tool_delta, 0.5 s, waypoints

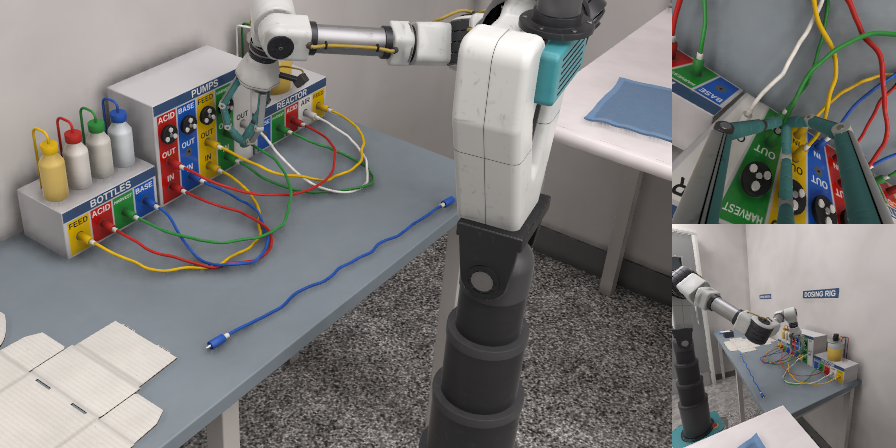R -157 919 1686, -22 96 17, -55 2 -83, 3, tips 0 -9 201, 8 6 200, -1 5 196. Base. Camera 1795, 2 55 83, 100 -3 0

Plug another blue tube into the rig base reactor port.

R507498480500501505526t500489499i511505499m481506503 B500500500
